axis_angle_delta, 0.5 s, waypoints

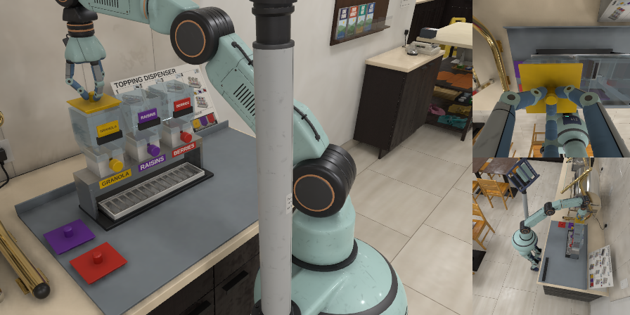R 580 177 362, 1 0 -100, -49 -87 0, 15, tips 0 -16 146, 14 8 146, -13 8 146. Base. Camera -340 590 698, 61 -63 -49, -71 -70 1

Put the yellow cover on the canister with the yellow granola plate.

position: 0.0 0.0 -1.2; rotation: 0.01 0.02 -1.00 0.5; gripper: 0.0; thumb: 0.0 2.0 -1.1; index: -2.6 -1.4 -1.8; middle: 2.5 -1.5 -1.8
